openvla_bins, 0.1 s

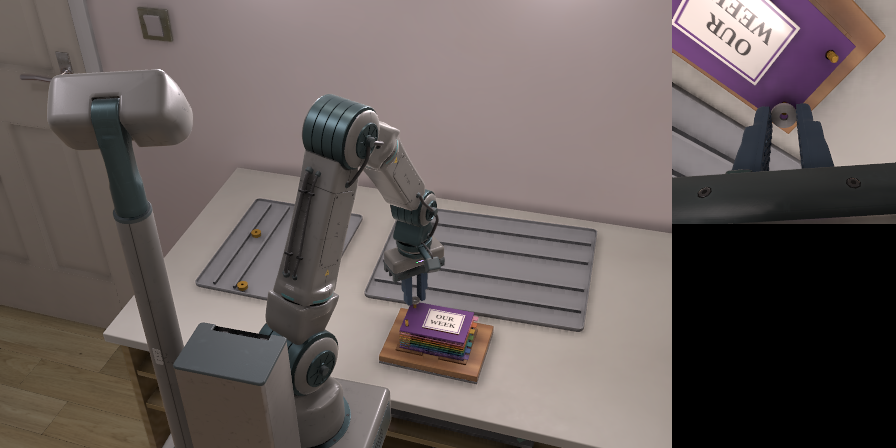R 159 145 1780, 6 81 59, -91 29 -30, 19. Base. Camera 1285, -6 -80 -59

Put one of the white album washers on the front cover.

128 131 130 128 128 128 41 128 128 128
